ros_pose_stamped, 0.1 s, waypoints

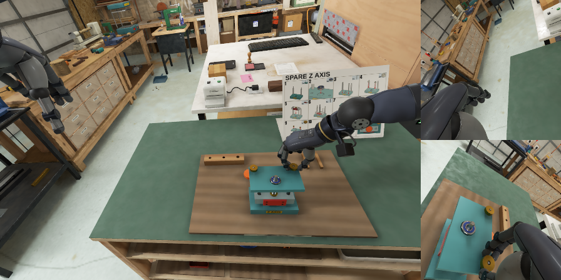R 463 -255 168, 0 -1 -100, 77 64 -1, 17, tips 16 30 124, 25 62 126, 7 64 125, -10 42 57, -22 42 51. L 584 222 496, 0 0 -100, -100 0 0, 96, tips 15 12 123, 21 -106 124, 4 -106 125, -13 -107 122, -28 -104 102. Base. Camera 188 96 646, 72 -26 -64, -44 -89 -13
right_pose: {position: {x: 0.4632, y: -0.2550, z: 0.1683}, orientation: {x: 0.427, y: 0.904, z: -0.004, w: 0.000}}
right_gripper: {position: 0.0174}
right_thumb: {thumb_x: 0.0159, thumb_y: 0.0305, thumb_z: 0.1237}
right_index: {index_x: 0.0245, index_y: 0.0622, index_z: 0.1260}
right_middle: {middle_x: 0.0067, middle_y: 0.0636, middle_z: 0.1250}
right_ring: {ring_x: -0.0097, ring_y: 0.0419, ring_z: 0.0566}
right_little: {little_x: -0.0217, little_y: 0.0415, little_z: 0.0514}
left_pose: {position: {x: 0.5838, y: 0.2223, z: 0.4965}, orientation: {x: 0.707, y: -0.707, z: 0.000, w: 0.001}}
left_gripper: {position: 0.0960}
left_thumb: {thumb_x: 0.0151, thumb_y: 0.0120, thumb_z: 0.1231}
left_index: {index_x: 0.0211, index_y: -0.1057, index_z: 0.1242}
left_middle: {middle_x: 0.0040, middle_y: -0.1062, middle_z: 0.1253}
left_ring: {ring_x: -0.0125, ring_y: -0.1069, ring_z: 0.1215}
left_little: {little_x: -0.0281, little_y: -0.1044, little_z: 0.1022}
base: {forward: 0.0000, left: 0.0000, turn_left: 0.000}

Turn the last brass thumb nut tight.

right_pose: {position: {x: 0.4632, y: -0.2557, z: 0.1685}, orientation: {x: 0.614, y: 0.789, z: -0.002, w: 0.005}}
right_gripper: {position: 0.0031}
right_thumb: {thumb_x: 0.0172, thumb_y: 0.0386, thumb_z: 0.1216}
right_index: {index_x: 0.0225, index_y: 0.0542, index_z: 0.1230}
right_middle: {middle_x: 0.0063, middle_y: 0.0587, middle_z: 0.1234}
right_ring: {ring_x: -0.0107, ring_y: 0.0428, ring_z: 0.0557}
right_little: {little_x: -0.0210, little_y: 0.0407, little_z: 0.0522}
left_pose: {position: {x: 0.5836, y: 0.2224, z: 0.4976}, orientation: {x: 0.707, y: -0.707, z: 0.000, w: 0.000}}
base: {forward: 0.0000, left: 0.0000, turn_left: -0.001}
